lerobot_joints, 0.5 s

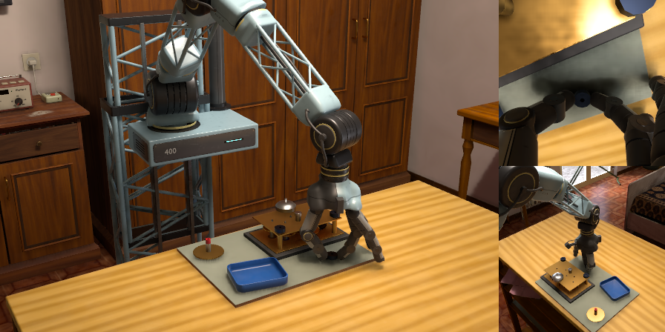R joints 8 44 21 92 -19 48 -47, 784 90 31, 0 1 -100, 38 92 1, 19, tips 0 -22 175, 30 98 175, 0 21 178, -30 98 175. Torso joints 469. Camera 1799 -636 699, -83 43 -35, 46 89 -1
{"j1.pos": 7.6, "j2.pos": 43.6, "j3.pos": 21.2, "j4.pos": 91.5, "j5.pos": -19.1, "j6.pos": 48.3, "j7.pos": -46.6, "grip.pos": 13, "thumb_x.pos": 0.0, "thumb_y.pos": -21.9, "thumb_z.pos": 175.3, "index_x.pos": 30.3, "index_y.pos": 98.3, "index_z.pos": 175.0, "middle_x.pos": 0.0, "middle_y.pos": 20.7, "middle_z.pos": 178.1, "ring_x.pos": -30.3, "ring_y.pos": 98.3, "ring_z.pos": 175.0, "t1.pos": 469.0}

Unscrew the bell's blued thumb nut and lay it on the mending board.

{"j1.pos": 8.6, "j2.pos": 42.3, "j3.pos": 22.6, "j4.pos": 91.6, "j5.pos": -19.4, "j6.pos": 49.8, "j7.pos": -45.0, "grip.pos": 22, "thumb_x.pos": 0.0, "thumb_y.pos": -31.4, "thumb_z.pos": 175.0, "index_x.pos": 30.3, "index_y.pos": 107.0, "index_z.pos": 170.0, "middle_x.pos": 0.0, "middle_y.pos": 29.6, "middle_z.pos": 177.9, "ring_x.pos": -30.3, "ring_y.pos": 107.0, "ring_z.pos": 170.0, "t1.pos": 469.1}
